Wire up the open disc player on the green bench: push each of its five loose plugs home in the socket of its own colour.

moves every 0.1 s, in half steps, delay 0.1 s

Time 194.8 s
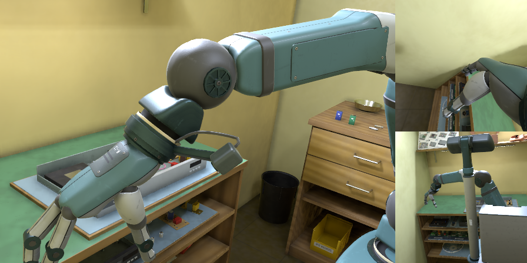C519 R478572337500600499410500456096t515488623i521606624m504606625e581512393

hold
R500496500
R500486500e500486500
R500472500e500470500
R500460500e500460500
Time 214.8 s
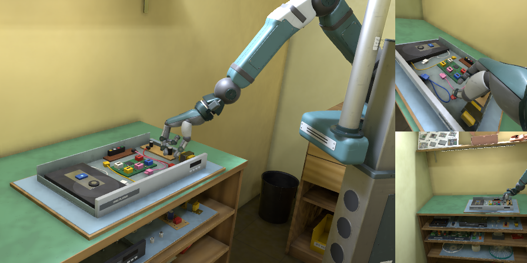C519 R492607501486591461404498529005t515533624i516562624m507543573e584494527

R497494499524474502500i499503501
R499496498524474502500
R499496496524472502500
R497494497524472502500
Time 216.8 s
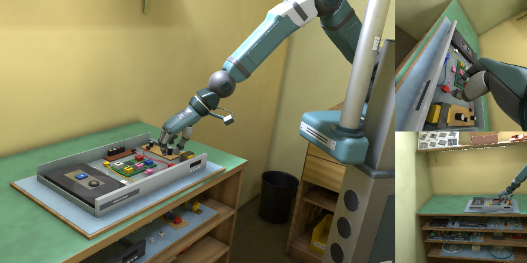C519 R492606501482596521416496446010t515529625i515565626m507543574e584494524

R508524497517478507500
R506524498512484504500
R504524499508490504500
R502522499
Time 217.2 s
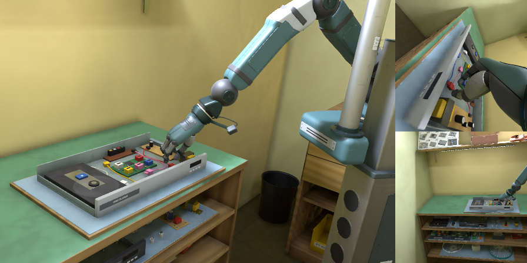C519 R493611501474592529426500433010t515529625i515565626m507543574e582496523

R502518499
R500510500500500500500
hold
hold
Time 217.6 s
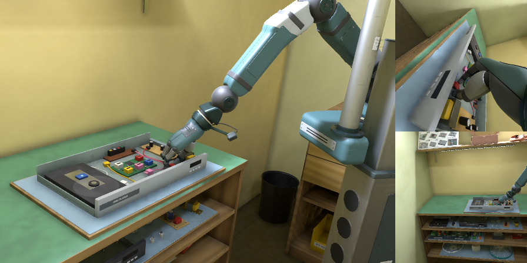C519 R493615501473591530427501431010t515529625i515565626m507543574e581498522

Rt500507500i501494500
hold
R500500500i501494500
Rt500502500i500495500
Rt501505498i501494498m500500499
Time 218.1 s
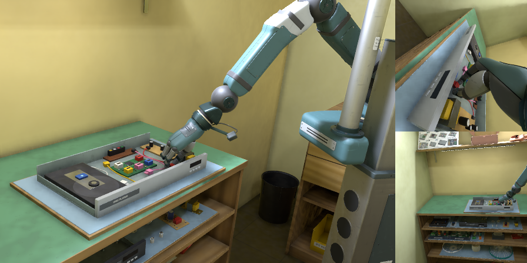C519 R493615501472591530427500431004t515533625i515562626m507543574e581498522

Rt501509497i502491497m500500497
hold
Rt500506498i500495498m500500497
R500494500i500494498m500500497
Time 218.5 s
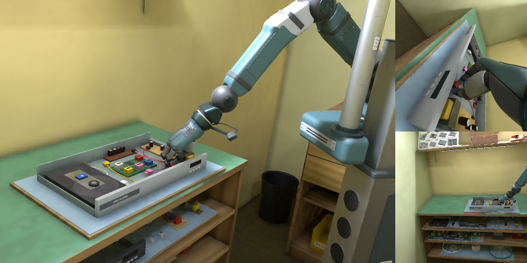C519 R493615501473591530427500431003t515534625i516560626m507543572e581498522

R498478501m500500497
R488464502t501504499i501495499m500500497
R473458507503498503500
R453468512506496506500
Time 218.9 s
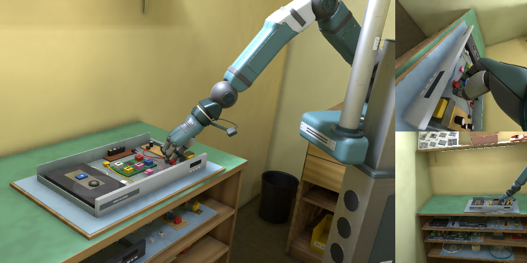C519 R492611501473591530427501431003t515534624i515560626m507544569e582496523

R437484513508492512500t500505499
R429498516511490513500
R427504516513490514500t500506498
R439508514511492513500t501507498i501494498m500500499
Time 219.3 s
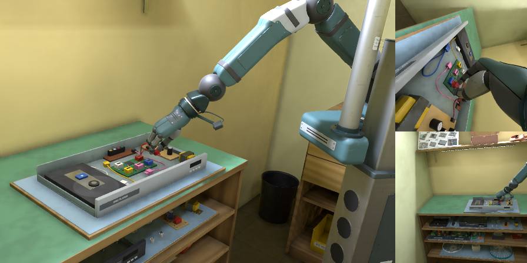C519 R479606504465587534431500428004t515534625i516560626m507544568e579500524

R459514510508494510500t501508498i501493498m500501498
R477514506504496507500t501508498i501491497m500500497
Rt501506498i501494498m500501498
Rt501504499i501496499m499500500
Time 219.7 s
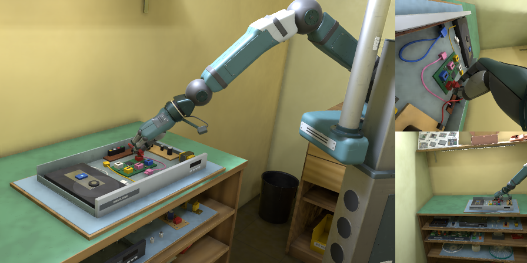C519 R468609506457582537434500424003t515534624i516560626m507544566e574507524

Rm500500502
Ri500496499
R500502500
R503506501496504499500
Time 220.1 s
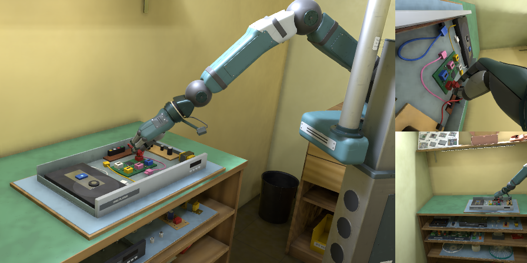C519 R468609506456582537435499424004t515534624i516561626m507544567e574507524

R503510503
R503508501497502499500m500500501
R500506500t500503499i500496499m499500502
R500506500i501497499
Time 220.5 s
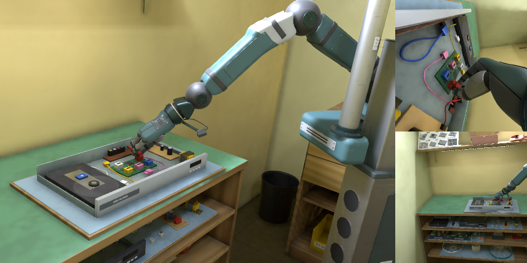C519 R469611506458583536433498426004t515534624i515561626m507544567e573508525

R501506502m500500502
R503506501t501503500
R502506499t501502500m500500502
R500506500i500497499
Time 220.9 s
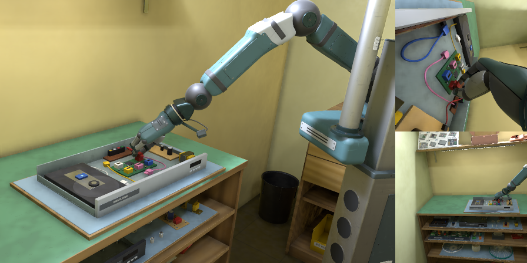C519 R469611506458583536433498426004t515534624i516561626m507544570e573508525

hold
Rm500500501
hold
R499498503501500502500t502504499i501496499
R494492506503498503500t502505499i501495499m500500499
R487490511507494508500m500500498
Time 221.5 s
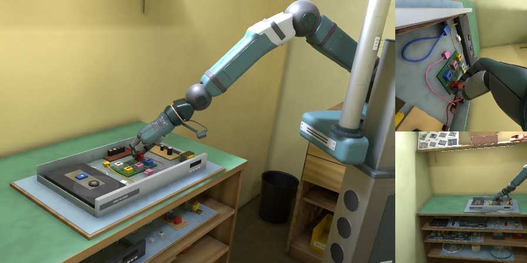C519 R469612507457583536433498426004t515533625i516561625m506544571e573508524

R479494518511492513500i500495499
R479504520511494513500m500500498
R486514513507496508500
R494518506504498505500
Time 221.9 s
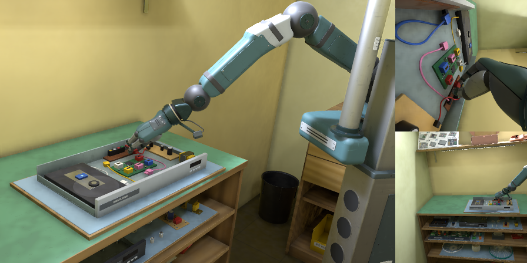C519 R464611510449577540436498423004t516534625i516561626m506544569e572510526

R498518501
R502516499
R507506496500498500500
R508498493
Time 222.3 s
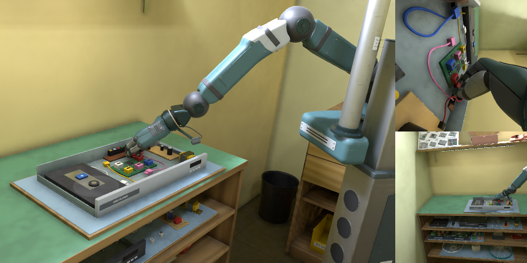C519 R463615511447575540437498422004t516534625i515561626m506544569e570513526

R505494496
R504494499
R504492499
R505490496
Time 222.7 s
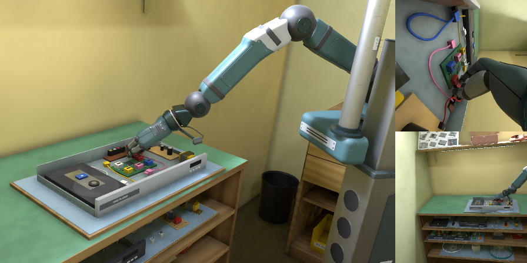C519 R465614510447575540438498422004t515534625i515561626m506544569e571511525

R507490496
R507490496500498500500
R506490494
R506492494
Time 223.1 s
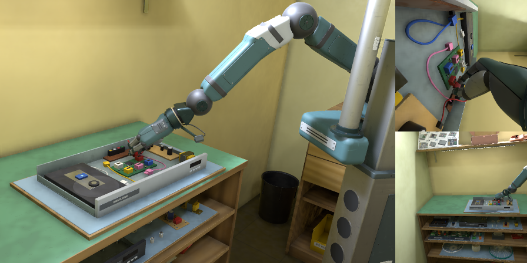C519 R466612509447575540438498421004t516534625i515561626m506544569e572510525

R509494495
R509496495500498500500
R507496496
R505496496
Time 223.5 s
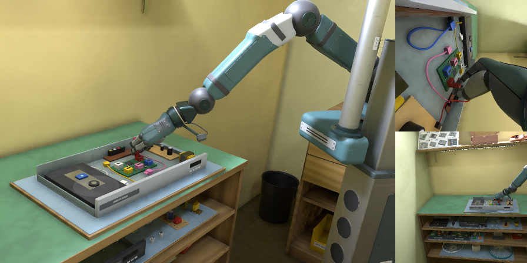C519 R467611508446575539439498421004t516534625i515561626m506544569e573508525

hold
R500498500
R497498503t500505499
R497492503
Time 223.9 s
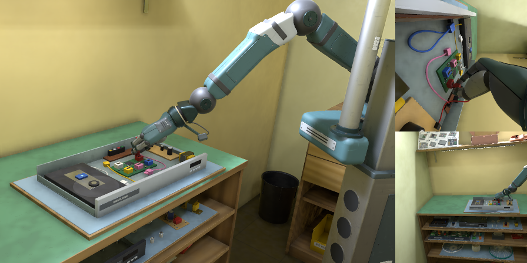C519 R468610507446575539439498420004t516534625i515561626m506544569e573507524

R499488503
R500486500500500494500
R502490495500502481500
R502494493499502479500
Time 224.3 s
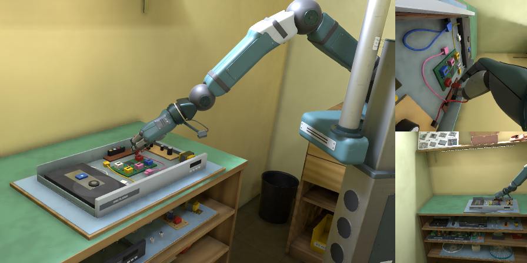C519 R467608507448576539439499421004t516534625i515561626m506544569e574506525

R502498495
hold
R500498500500500500500
hold
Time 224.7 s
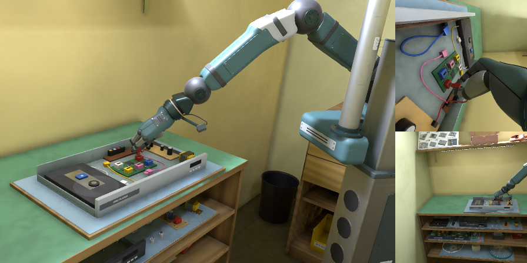C519 R468608506455580540438505421004t516534625i515561626m506544569e574506524

R500500500
R504502499504496499500t499505498
R508502497508490499500t499506498m500500499
R508504497509490501500
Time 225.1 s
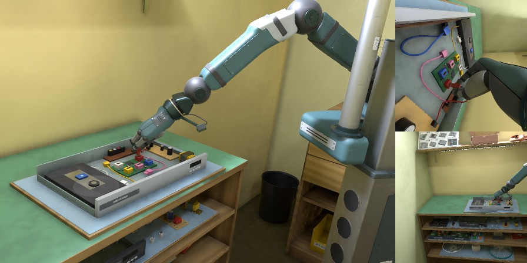C519 R468608506455580540439506421004t516534625i515561626m506544569e574506524

R504504499i501495499
R500504500502498499500m500500499
R498504501
R498502501
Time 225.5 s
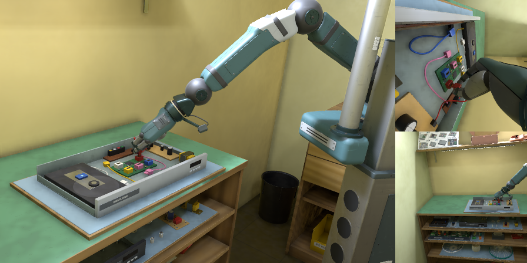C519 R469608506453578542443510418003t515534624i516561626m507544568e574506524

R496500499
R496500499
hold
R500502500
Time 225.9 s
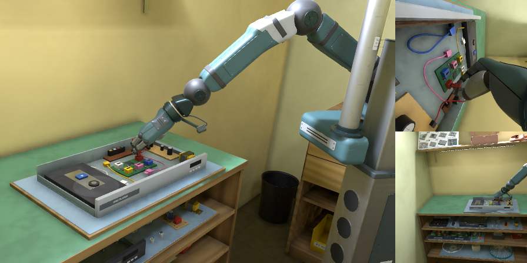C519 R468609506453578542443510418003t515534624i516561626m507544567e573507524

R502502499
R504502499499500503500
R506504498497500510500
R508504499496500514500
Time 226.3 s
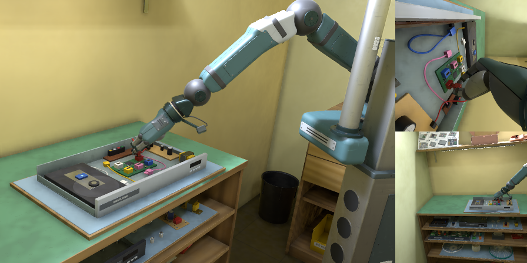C519 R468609506453578542443509418003t514534624i516561626m507544567e574507524

R508504499494502515500t502506499i500494498
R506504500495502510500t503507498i501492497m500500499
Rt503508498m500500498
R502502499t503509497i501491497m500500497
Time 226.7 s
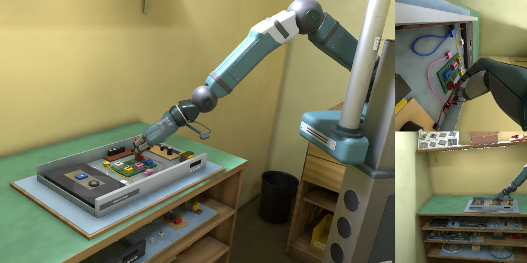C519 R470609506446574539442501419003t514534624i515560626m507544567e574506524

Rt503510497i502490497
Rt503511497i502489497m500501498
R502504499501498504500t503514496i502487496m500501498
R505508496503496509500i502486496
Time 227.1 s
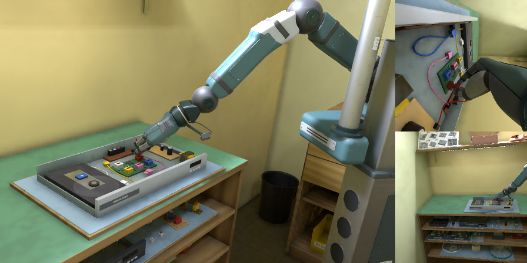C519 R470609506446574539442500419003t514534624i516560625m507544564e574506524

R507508496500498506500i502486495
R503508497494504496500
R498508501490508489500t504514495
R497508503490510489500
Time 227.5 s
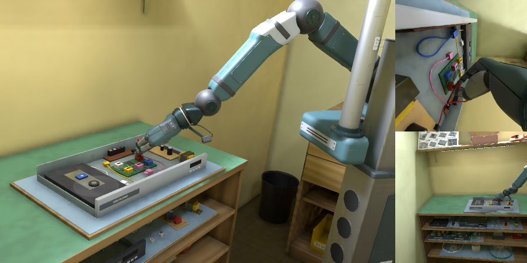C519 R470610505443573539442498419003t514534624i516560625m507545563e574506524

R497508503494508494500
R498510505499500503500
R499510503505496509500
R502512499509492514500
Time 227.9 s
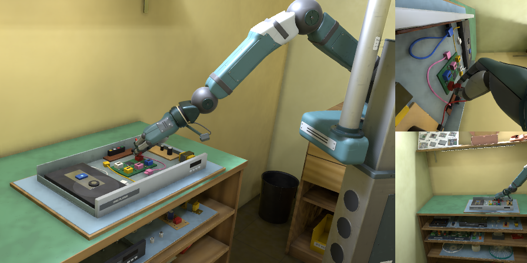C519 R469610506447576538438496421003t513535624i516560625m507545563e574507524

R504512499506494511500
R505512496498500501500t505513496
R505512496494504494500
R502512499494506494500
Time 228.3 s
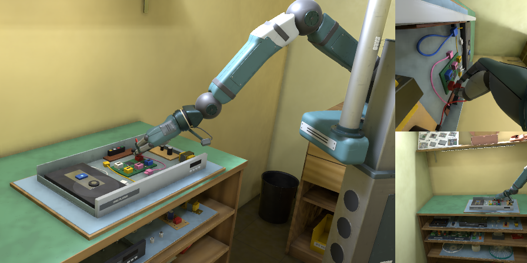C519 R470611506441571538441494419002t513535624i516560625m507545563e574507524

R500512500494504496500
R500512500
hold
Rt506513496
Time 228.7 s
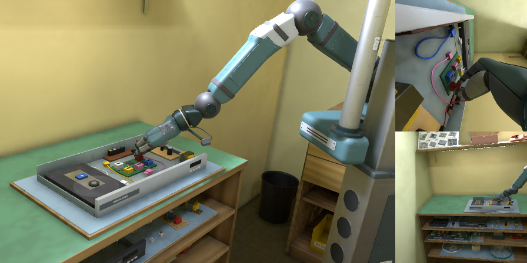C519 R470611506444574537439492421003t513535624i516560625m507545563e573507524

hold
R500504500499502496500t503507498i501493498
R498500501497504491500t499500500i500500501
R496496501497504486500t500498500i500502500
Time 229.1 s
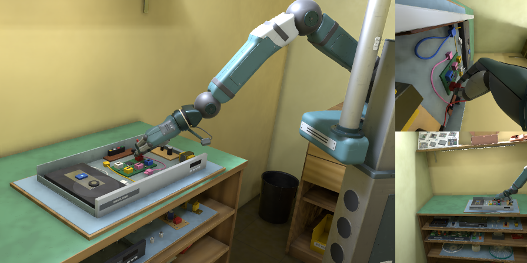C519 R470611506444575537438492422003t514535624i516560625m507545563e573507524

R496494501497504486500t500496500i500504500
R496494501495506487500
R498492501495506487500
R499494498497504491500t501498500m500500502
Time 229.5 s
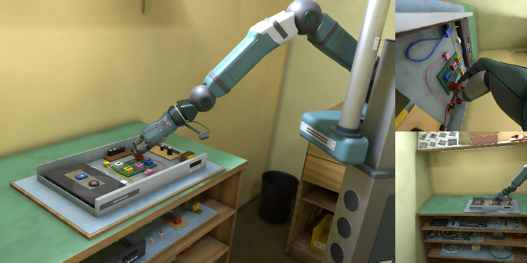C519 R470611506454581537435497424008t513531624i516564626m507545563e574507524

Rm500499506
Rm500499504
Rt501499501m500499507
Rm500500504
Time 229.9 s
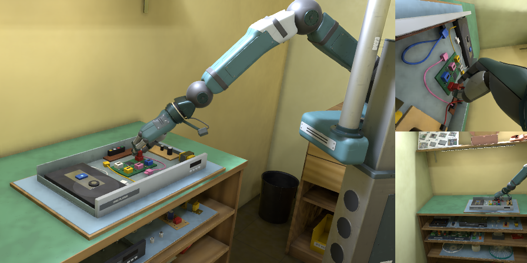C519 R470610506458583536433499425010t514530624i515565626m507544567e574507524

R502488499t501497500i500502499m499501504
R507470496i500502500m499500502
R512458485496502495500m500500502
R514458474490508489500
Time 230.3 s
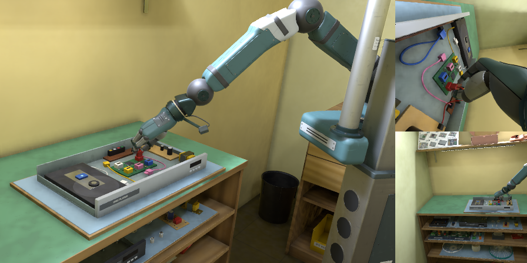C519 R470607505458583536434499425013t515528624i516566625m506544572e575505524

R510470467484514484500m500500502
R507484466481518481500
R505492466481520481500
R505496466483520481500
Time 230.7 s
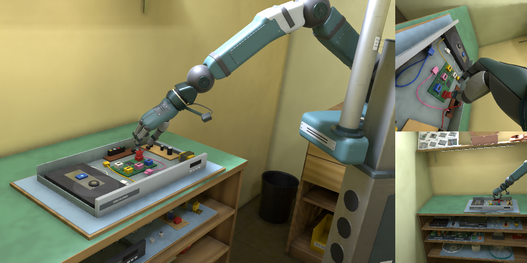C519 R473601499471591530427499432014t515527624i516567626m506544574e578502523

R507500466483520481500
R505502466483522481500
R505504466483522482500
R505506466485522482500
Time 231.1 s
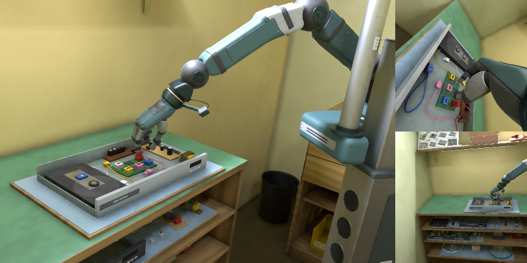C519 R475601491489597521417502445014t515527624i516567626m506544574e576504520

R506508468487522481500
R505508471488522483500
R505506477492516488500
hold
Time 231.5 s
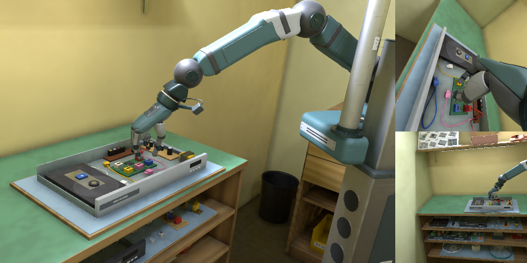C519 R477602484505599511409509459014t515527624i516567626m506544574e574509517

hold
R502500499500500500500
hold
R504504494503494501500
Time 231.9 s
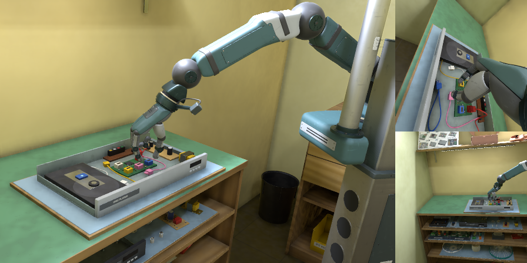C519 R477603482508599509408511461014t515527624i516567626m506544574e574509517

R512512485508482504500
R518520479513472506500
R519522476513470506500
R518524479512474504500
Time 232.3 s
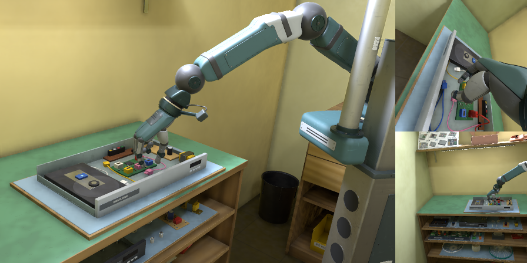C519 R480606479503599517415511449014t515527624i516567626m506544574e575509515

R515528482510480503500
R511528488505488502500
R506524494
R503516497
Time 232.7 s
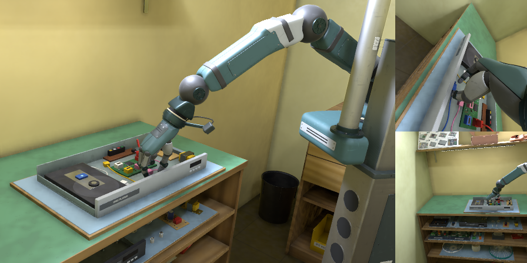C519 R482612476498597522422512439014t515527624i516567626m506544574e575511513

R502508499500500500500
hold
hold
Rt500504501i500494500
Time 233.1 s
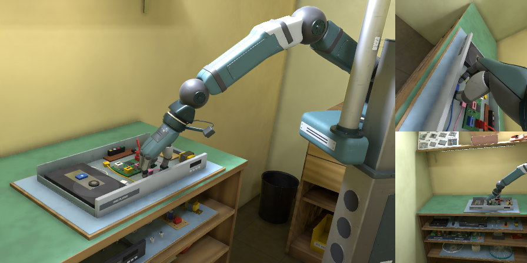C519 R483613476498597522422512439014t515527624i516567626m506544574e574512512

hold
Rt500504500i500493499
Rt500499500i500493500
Rt500505499i500496499
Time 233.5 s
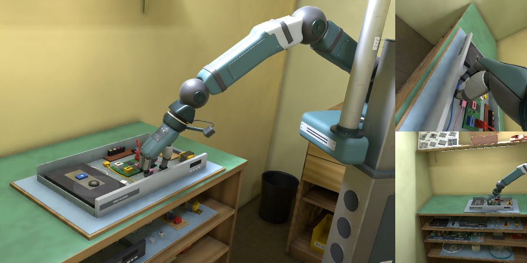C519 R483613476498597522422512439010t515529625i515562626m506544574e574512512

R500500500t501507498i501495498m500500498
Rt501510498i501495498m500500497
hold
R498500501t501507499m500500497
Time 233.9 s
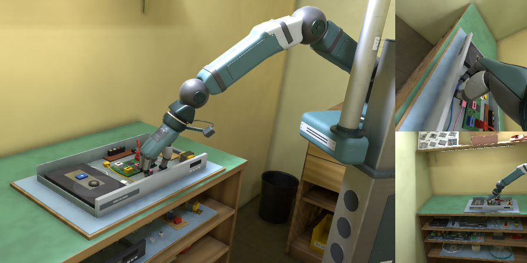C519 R483613476498597522422512439008t515529625i516561625m506544572e574512512

R491498505497504499500m500500497
R484498510495510498500
R480500511495512498500m500500498
R479502512495512498500t500503499i500498499
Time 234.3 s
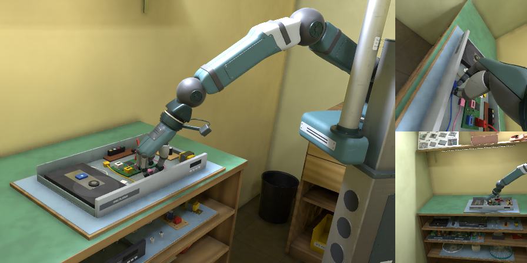C519 R480613477500598521419512443001t516534624i516556625m506544569e573513513

R480506511495512498500
R483508512495512498500i500499500
R490504508
Rt500501500i500499500
